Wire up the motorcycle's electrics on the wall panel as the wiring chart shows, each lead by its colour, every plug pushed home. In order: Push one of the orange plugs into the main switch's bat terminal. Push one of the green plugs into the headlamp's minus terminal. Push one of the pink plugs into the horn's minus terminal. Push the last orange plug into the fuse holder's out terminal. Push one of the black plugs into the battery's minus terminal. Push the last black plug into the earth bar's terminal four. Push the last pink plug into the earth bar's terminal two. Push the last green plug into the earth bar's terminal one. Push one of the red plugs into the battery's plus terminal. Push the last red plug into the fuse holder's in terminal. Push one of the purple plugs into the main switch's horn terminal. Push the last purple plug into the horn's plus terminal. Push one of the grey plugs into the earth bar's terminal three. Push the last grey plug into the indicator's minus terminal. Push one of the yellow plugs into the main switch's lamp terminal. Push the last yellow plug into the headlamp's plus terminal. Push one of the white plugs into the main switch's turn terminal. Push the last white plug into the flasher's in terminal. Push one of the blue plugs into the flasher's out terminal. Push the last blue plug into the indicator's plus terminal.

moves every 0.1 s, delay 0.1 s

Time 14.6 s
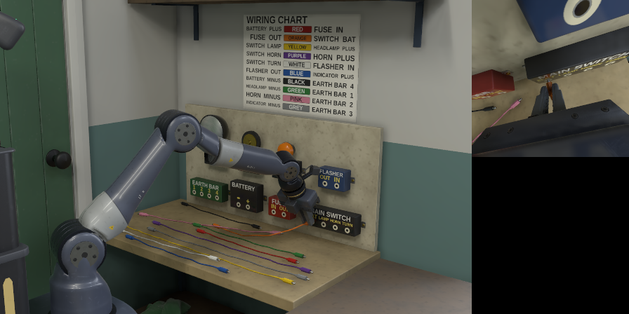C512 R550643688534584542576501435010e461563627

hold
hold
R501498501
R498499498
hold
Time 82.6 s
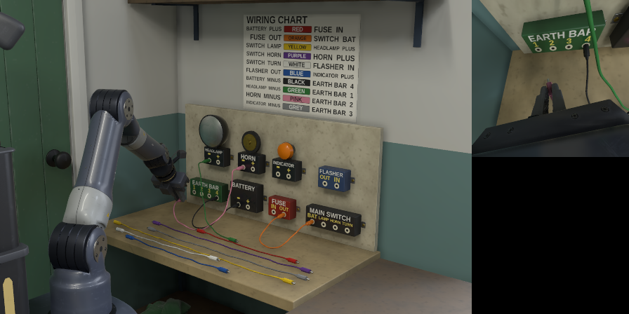C512 R452643749529577557589500454010e417551646

R520499519501518500500
R517500517500512500500
R514500514500506499500
R509499508
R503498502501501500500
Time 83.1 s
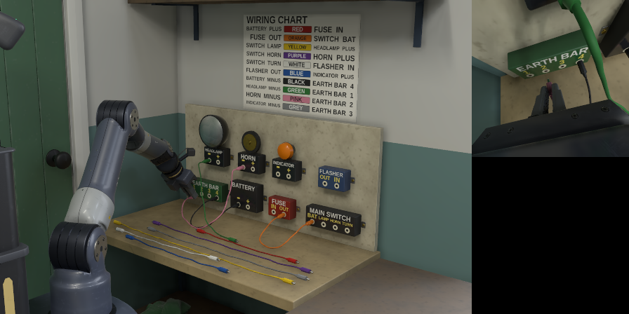C512 R461643759542577549576499435010e419560656

hold
R500499499
hold
hold
R503498502
R506498505
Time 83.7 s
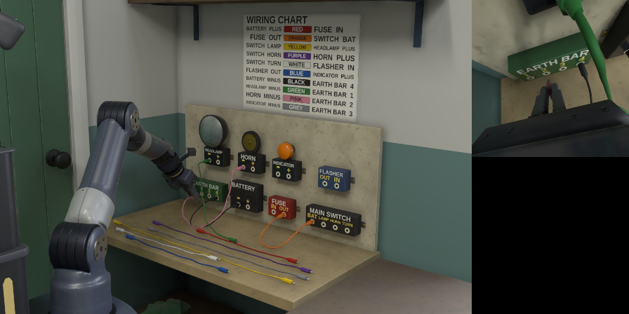C512 R462643759542576549576500435010e419560657

R507499506
R507499506
R508499508
R510499509500500500500
R508500508
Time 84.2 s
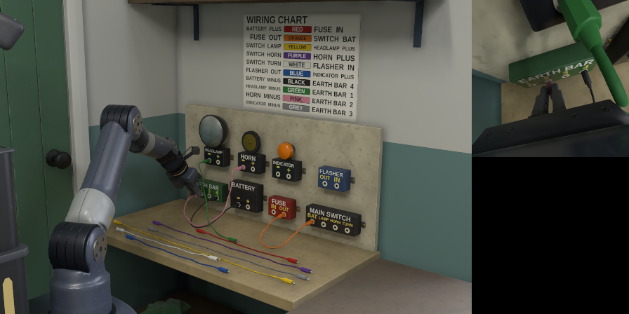C512 R464643763541577548576500435010e420563660

hold
R505499504
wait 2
R502499501
R499499498
hold
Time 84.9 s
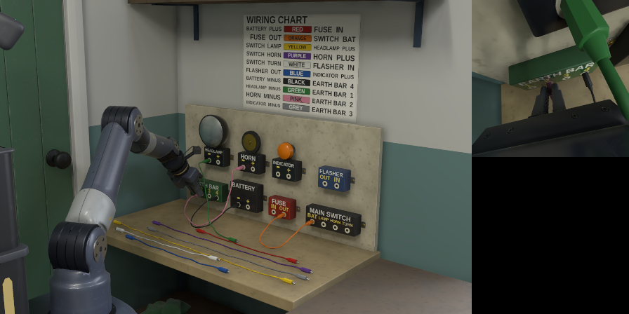C512 R465643763541577548576500435010e421564660

hold
R500499498
hold
R499499497
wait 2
R498499497500500500512
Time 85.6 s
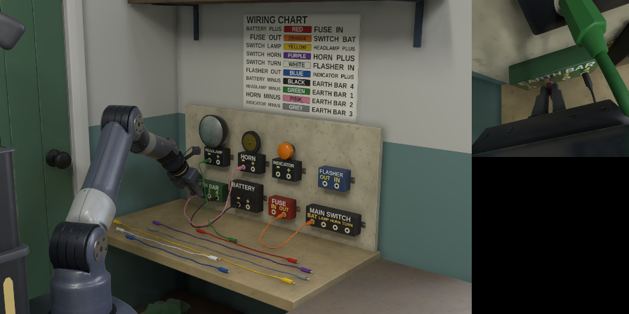C512 R465643763542576549576500435010e421563660

hold
R499498498
hold
hold
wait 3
R501498500
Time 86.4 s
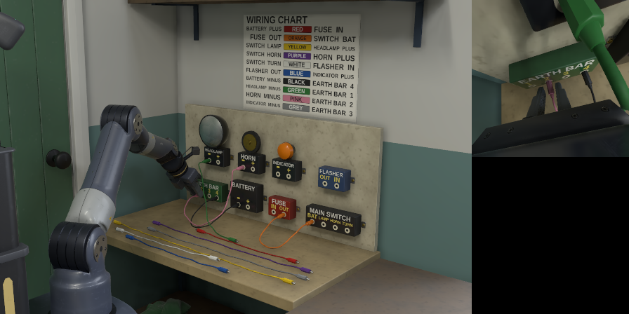C512 R464643763542577549576500435022e420563660

hold
R501499499
hold
hold
R491497488
R481494476500501500500
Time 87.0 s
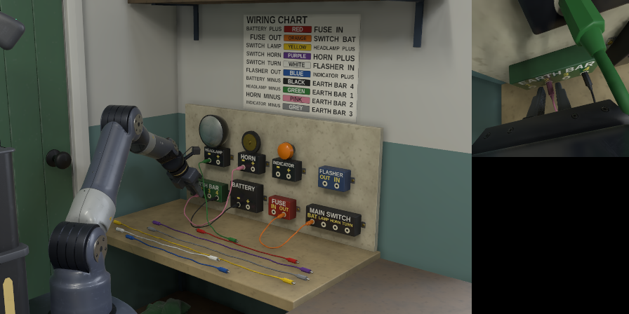C512 R464643763542577549576500435022e421563660

R472491467500505500500
R468493461500511500500
R466494458500516500500
R467495458500518501500
R466496457499519501500
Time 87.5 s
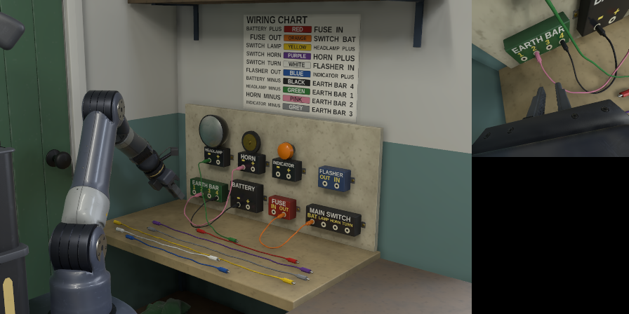C512 R448639743550576541563500422022e411552649

R466496456499519500500
R468496456500519500500
R471495454500520500500
R483496451499520500500
R497498448499519501500
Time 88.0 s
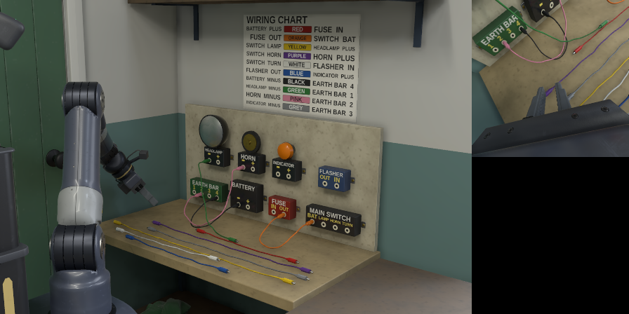C512 R431637719561576521532500405022e401546638

R515499450499519501500
R530500456499519500500
R538502459500520500500
R540502462500520500500
R541502462499520500500
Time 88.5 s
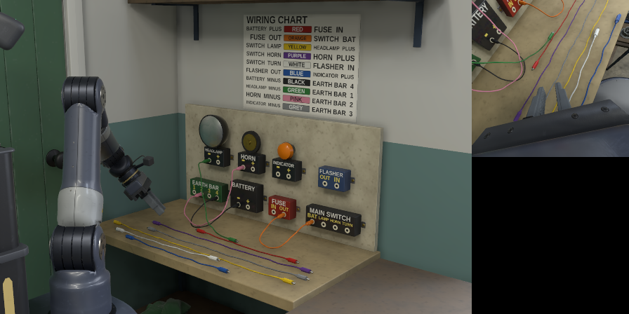C512 R444637694564576498496500400022e404541629

R541501464499519500500
R545503470500519500500
R547506480500518500500
R548509496500519500500
R546512511500519500500
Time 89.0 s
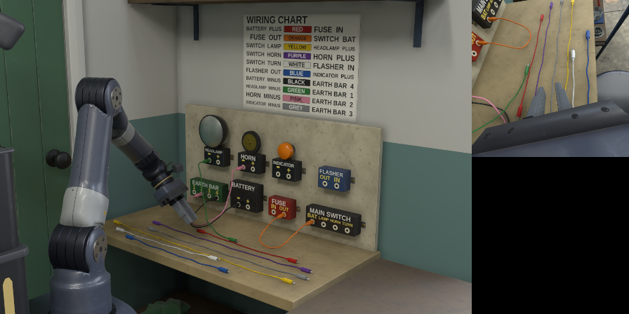C512 R468640680559577475461500408022e413542629

R542513523500518499500
R537513528500517499500
R528510525500514500500
R518506517500509500500
R509503508
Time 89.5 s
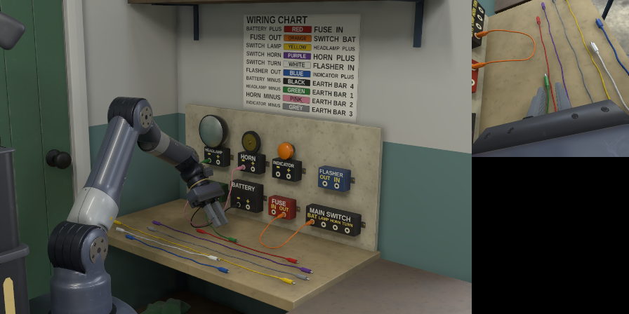C512 R487646692548577457434499425022e428557650

R503501502500501499500
hold
R500500499
hold
hold
R506507494501501500500
